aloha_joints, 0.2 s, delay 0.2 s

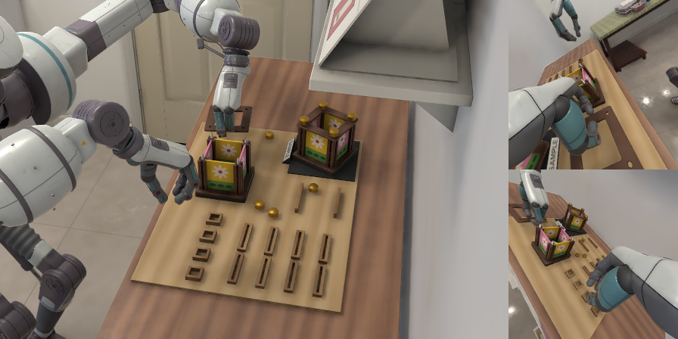R joints 143 41 -84 117 89 -68 36, 654 15 169, -1 1 -100, 71 70 1, 11, tips 21 42 153, 33 74 154, 9 74 154. L joints 23 98 23 118 122 -67 -37, 562 381 77, -4 2 -100, -42 90 4, 7, tips 24 -39 133, 26 -76 135, 9 -56 79. Torso joints 284. Base. Camera 1351 -858 1114, -39 68 -62, 87 49 0
[0.406, 1.702, 0.393, 2.062, 2.137, -1.176, -0.641, 0.06, 0.024, -0.039, 0.133, 0.026, -0.076, 0.135, 0.009, -0.056, 0.079, 2.497, 0.724, -1.466, 2.040, 1.557, -1.182, 0.622, 0.10, 0.021, 0.042, 0.153, 0.033, 0.074, 0.154, 0.009, 0.074, 0.154, 0.284, 0.000, 0.000, 0.000]

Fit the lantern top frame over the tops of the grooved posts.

[0.293, 1.947, 0.511, 1.998, 2.357, -1.088, -0.676, 0.00, 0.024, -0.044, 0.131, 0.027, -0.071, 0.134, 0.009, -0.055, 0.080, 2.496, 0.724, -1.466, 2.039, 1.557, -1.181, 0.621, 0.09, 0.021, 0.041, 0.153, 0.033, 0.073, 0.154, 0.009, 0.073, 0.154, 0.284, 0.000, 0.000, 0.000]
